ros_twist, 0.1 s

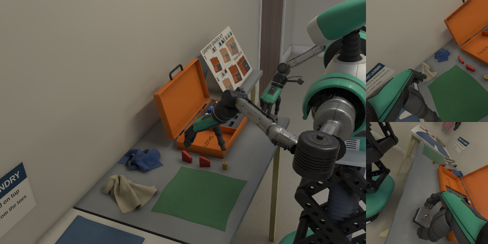R 344 -326 839, 0 0 -100, 34 94 0, 56, tips 15 11 125, 24 82 125, 6 82 125, -10 40 66, -21 39 59. L 412 301 1062, 0 0 -100, -100 2 0, 96, tips 15 12 123, 21 -106 124, 4 -106 125, -13 -107 122, -28 -104 102. Base. Camera -42 1355 1838, 39 -77 -51, -91 -42 -6

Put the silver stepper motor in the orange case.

right_twist: {linear: {x: 0.004, y: -0.001, z: -0.018}, angular: {x: 0.00, y: 0.00, z: 0.00}}
right_gripper: {position: 0.056}
right_thumb: {thumb_x: 0.000, thumb_y: 0.000, thumb_z: 0.000}
right_index: {index_x: 0.000, index_y: 0.000, index_z: 0.000}
right_middle: {middle_x: 0.000, middle_y: 0.000, middle_z: 0.000}
right_ring: {ring_x: 0.000, ring_y: 0.000, ring_z: 0.000}
right_little: {little_x: 0.000, little_y: 0.000, little_z: 0.000}
left_twist: {linear: {x: 0.000, y: 0.000, z: 0.000}, angular: {x: 0.00, y: 0.00, z: 0.00}}
left_gripper: {position: 0.096}
left_thumb: {thumb_x: 0.000, thumb_y: 0.000, thumb_z: 0.000}
left_index: {index_x: 0.000, index_y: 0.000, index_z: 0.000}
left_middle: {middle_x: 0.000, middle_y: 0.000, middle_z: 0.000}
left_ring: {ring_x: 0.000, ring_y: 0.000, ring_z: 0.000}
left_little: {little_x: 0.000, little_y: 0.000, little_z: 0.000}
cmd_vel: {linear: {x: 0.000, y: 0.000}, angular: {z: 0.00}}
